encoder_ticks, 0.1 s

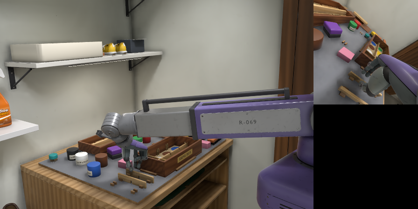R joints -29 83 161 -36 -94 107, 646 206 57, 0 0 -100, 22 -98 0, 19, tips 15 30 122, 23 65 123, 7 65 123, -9 31 78, -18 33 70. Torso joints 694. Base. Camera -205 810 535, 74 -63 -22, -66 -75 -3
1717,2995,161,1644,976,3270,19,15,30,122,23,65,123,7,65,123,-9,31,78,-18,33,70,694,0,0,2048

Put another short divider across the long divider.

1716,2977,163,1645,991,3281,20,15,31,122,23,64,122,7,65,122,-9,31,77,-18,33,70,694,0,0,2048
